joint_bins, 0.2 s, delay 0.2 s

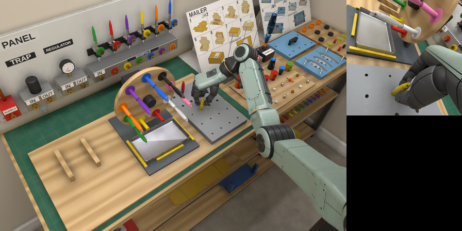R joints 104 54 56 41 -100 -72, 54 -697 876, 6 -3 -100, 93 -35 7, 2, tips 19 41 150, 21 71 151, 8 52 89, -14 48 80. Torso joints 513. Base. Camera 517 27 1732, -28 -61 -74, -92 39 3

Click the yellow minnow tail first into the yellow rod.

128 128 130 128 126 129 0 128 131 127 128 125 127 128 128 126 128 128 126 128 128 128 128
